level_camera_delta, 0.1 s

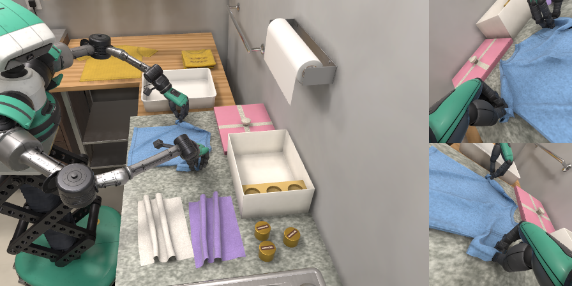R -74 872 915, 1 100 4, 25 -4 97, 0, tips 16 39 125, 22 53 126, 9 53 126, -13 47 122, -27 49 110. L -147 859 1198, 3 100 -1, -95 3 31, 0, tips 14 -47 123, 22 -54 127, 4 -45 124, -12 -47 122, -27 -49 109. Base. Camera 890, 0 64 77, 100 0 0

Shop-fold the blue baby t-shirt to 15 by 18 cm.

R501500500500501500500t505546471i496473486m496485492r500500500l500500500 L500498503500503500500t508461473i497529485m501510494r500499500l500500500 B500500500
